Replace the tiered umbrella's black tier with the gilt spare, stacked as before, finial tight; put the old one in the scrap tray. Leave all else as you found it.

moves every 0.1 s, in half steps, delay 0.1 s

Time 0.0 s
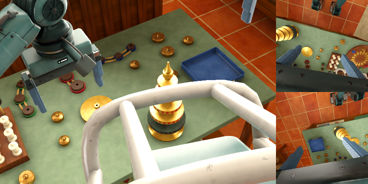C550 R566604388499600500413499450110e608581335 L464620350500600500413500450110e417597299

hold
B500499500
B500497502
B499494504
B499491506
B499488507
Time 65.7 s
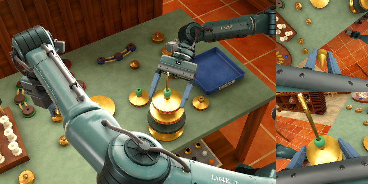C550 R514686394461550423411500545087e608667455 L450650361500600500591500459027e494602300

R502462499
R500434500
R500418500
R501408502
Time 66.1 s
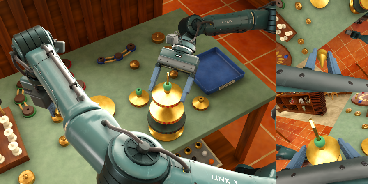C550 R514676394461550423411500545087e607664456 L450651361500600500591500459027e494602300

R501406502
R500408500
R502416499
R502434499
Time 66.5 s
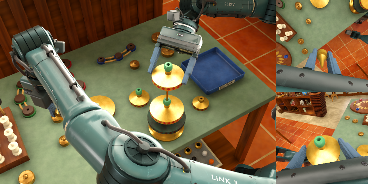C550 R514657394461550423411500545087e603656458 L450651361500600500591500459027e494602300

R500456500
R498478501
hold
hold
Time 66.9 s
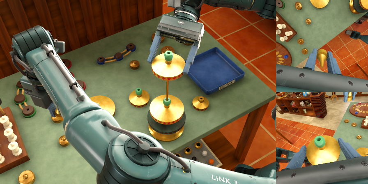C550 R514650394461550423411500545087e601652459 L450651361500600500591500459027e494602300

hold
R496498522500504500500
R491498547500506500500
R486500575500510500500
R480504594500512500500
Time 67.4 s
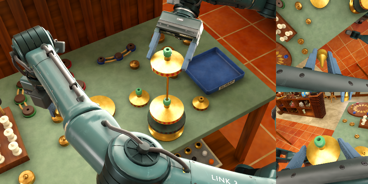C550 R514649397460550423411500546087e602652460 L450651361500600500591500459027e494602300

R479518602500514500500
R481536599500516500500
R482558586500516500500
R485574574500516500500
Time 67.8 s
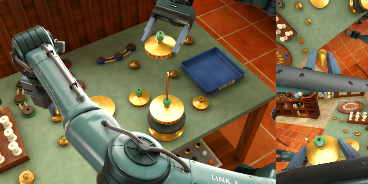C550 R510652416454550427416500554087e606652461 L450651361500600500591500459027e494602300

R488588560502514499500
R489594551502514499500
R489596547500514500500
R489596547500514500500e510526490
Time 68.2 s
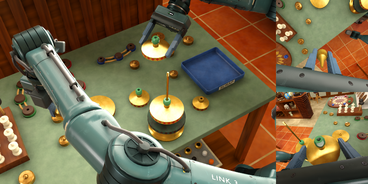C550 R507670432445550433423500563087e610657460 L450650361500600500591500459027e494602300

R491596547500514500500
R491596547500514500500
R492598545500514500500
R491598543500514500500
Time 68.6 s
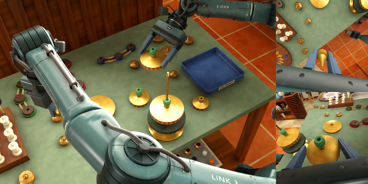C550 R505691442439550438429500571087e612664457 L450650361500600500591500459027e494602300

R494598531502510499500
R496592519
R498572508
R499550503
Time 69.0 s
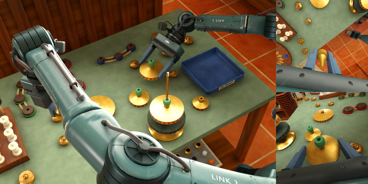C550 R504708449435550443434500575087e608671452 L450651361500600500591500459027e494602300

R500530500500502500500
R500520500
R501510502
hold
